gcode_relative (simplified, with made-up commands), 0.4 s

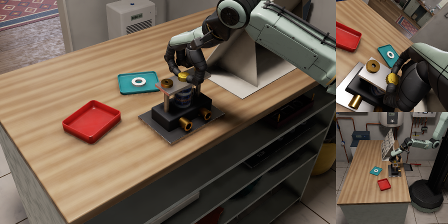R 619 25 125, 1 0 -100, 96 -26 1, 11, tips 21 34 129, 25 75 131, 8 52 79, -13 49 71. Camera 208 685 628, 45 -64 -62, -81 -58 2

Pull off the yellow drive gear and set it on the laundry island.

G91 G1 X-0.3 Y-0.2 Z11.6 A0.0 B0.0 C0.0 S0.0
M100 (middle) 0.0 1.1 -1.0
M100 (ring) 0.0 0.8 -1.6
